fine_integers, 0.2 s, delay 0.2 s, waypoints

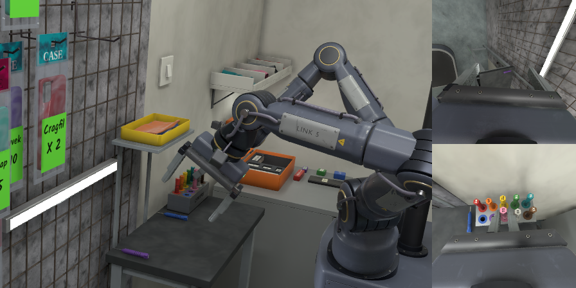R 625 -176 106, 69 5 -72, 7 -100 -1, 15. L 372 432 290, 50 -2 -87, 86 7 50, 110. Base. Camera -66 1416 713, 36 -89 -28, -91 -40 10
62544,-17609,10574,-28816,-993,-11630,1457,37244,43173,28979,18499,19769,4794,11000,0,0,0

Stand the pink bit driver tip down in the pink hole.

62519,-17598,9552,-28888,-1106,-11712,1277,37247,43199,28954,18498,19771,4816,11000,12,55,0
